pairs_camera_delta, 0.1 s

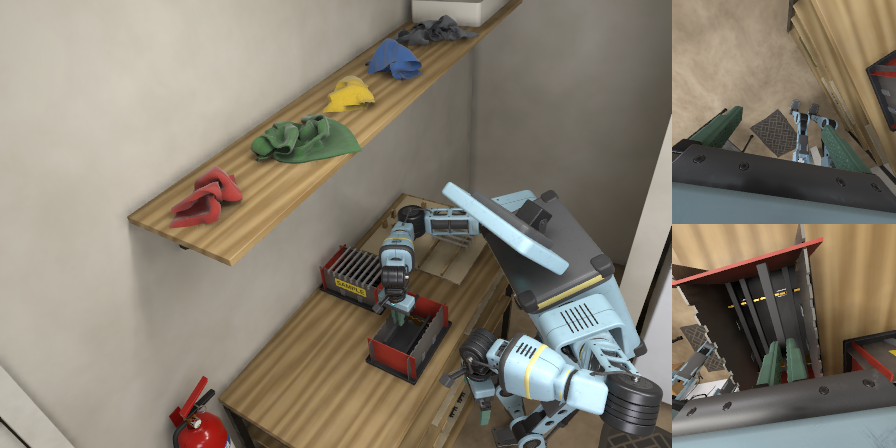R 212 325 1702, 15 77 62, -81 -26 52, 9. L 357 448 1291, 14 78 62, -11 -61 79, 110. Base. Camera 2275, -14 -78 -62

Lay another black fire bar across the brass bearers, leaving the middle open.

R: position x=+2 y=+14 z=+11 rotation rx=+0.1 ry=+0.0 rz=-0.1 grip=-9 | L: position x=+0 y=+0 z=+0 | base forward=+0 left=+0 turn_left=+0.0
